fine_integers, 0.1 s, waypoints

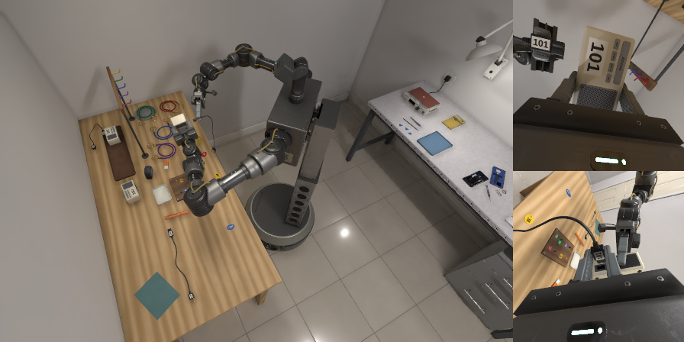R 538 70 355, -32 88 -34, -12 32 94, 22. L 594 166 374, 69 -73 -3, 72 68 -15, 70. Base. Camera -73 998 1450, 15 -53 -83, -95 -33 3
53837,7014,35463,4220,-23848,-16644,2191,59392,16567,37385,5395,15592,-7411,6981,0,0,0

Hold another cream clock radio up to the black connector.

53831,7013,35466,4215,-23844,-16641,41,59386,16569,37390,5474,15608,-7334,5976,17,0,-2
